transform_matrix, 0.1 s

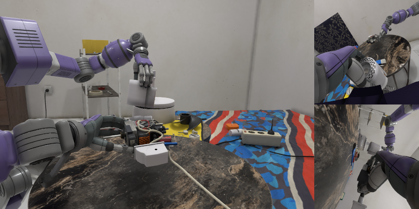R 569 257 155, 49 81 -32, -82 55 14, 76, tips 16 4 125, 21 95 126, 4 95 126, -12 95 122. L 328 562 244, 5 -22 -97, -87 46 -15, 79, tips 14 0 124, 21 -94 125, 3 -95 125, -12 -91 121. Camera 960 -124 375, -60 77 -23, 79 62 2
right matrix: -0.285 -0.822 0.493 0.569 -0.193 0.553 0.810 0.257 -0.939 0.136 -0.317 0.155; gripper: 0.076; thumb: 0.016 0.004 0.125; index: 0.021 0.095 0.126; middle: 0.004 0.095 0.126; ring: -0.012 0.095 0.122
left matrix: -0.482 -0.875 0.049 0.328 -0.860 0.461 -0.217 0.562 0.167 -0.147 -0.975 0.244; gripper: 0.079; thumb: 0.014 0.000 0.124; index: 0.021 -0.094 0.125; middle: 0.003 -0.095 0.125; ring: -0.012 -0.091 0.121

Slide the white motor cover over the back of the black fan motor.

right matrix: -0.267 -0.871 0.412 0.565 -0.118 0.454 0.883 0.226 -0.956 0.188 -0.224 0.171; gripper: 0.061; thumb: 0.016 0.064 0.106; index: 0.020 0.058 0.123; middle: 0.004 0.074 0.123; ring: -0.012 0.086 0.122
left matrix: -0.525 -0.850 0.050 0.347 -0.819 0.489 -0.301 0.541 0.231 -0.199 -0.952 0.250; gripper: 0.065; thumb: 0.016 -0.060 0.110; index: 0.020 -0.056 0.121; middle: 0.004 -0.073 0.122; ring: -0.012 -0.080 0.121
